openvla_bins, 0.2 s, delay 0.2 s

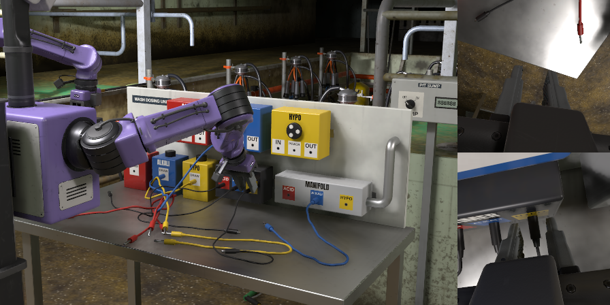R 57 102 1959, 30 70 65, 85 11 -51, 30. L -437 -71 1975, -7 97 24, -37 20 -91, 28. Base. Camera 610, 0 -98 -22

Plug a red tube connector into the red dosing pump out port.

121 112 97 121 106 125 191 158 152 109 119 171 128 75 128 128 128
